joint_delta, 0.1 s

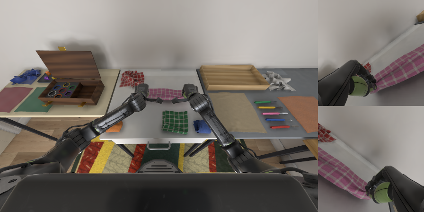R joints 17 24 -29 114 -5 -68 39, 535 -160 852, 38 0 -93, 93 -1 38, 0, tips 15 41 124, 22 50 126, 4 50 125, -13 47 121, -27 49 109. L joints 35 25 -57 106 -8 -72 62, 548 79 844, 39 0 -92, -92 1 -39, 0, tips 15 -40 125, 21 -53 126, 5 -50 125, -13 -47 122, -28 -49 109. Torso joints 400. Base. Head 0 55. Camera 94 0 1362, 57 0 -82, 0 -100 0

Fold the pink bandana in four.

R447505497519455535523500t502517493i498491496m500497499r500500500l500500500 L464508490518450509524500t502480493i499513496m500505498r500500500l500499500 B500500500 E499500
